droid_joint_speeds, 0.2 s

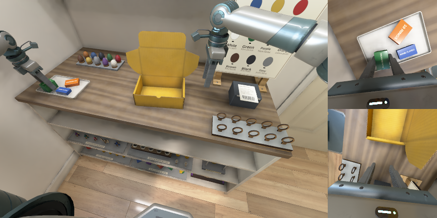R joints 97 15 -92 74 96 -92 -39, 698 -48 125, 0 0 -100, 99 14 0, 53. L joints 88 71 -94 51 99 -76 -34, 594 768 25, 17 -4 -99, -23 -97 0, 46. Torso joints 586. Base. Head 13 48. Camera 132 21 529, 65 15 -75, 22 -97 0

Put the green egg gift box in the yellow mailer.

[0.00, 0.00, 0.00, 0.00, 0.00, 0.00, 0.00, 0.58, 0.00, 0.01, 0.00, 0.01, 0.00, 0.00, 0.00, 0.65, 0.000, 0.000, 0.000, 0.00, 0.00, 0.00]
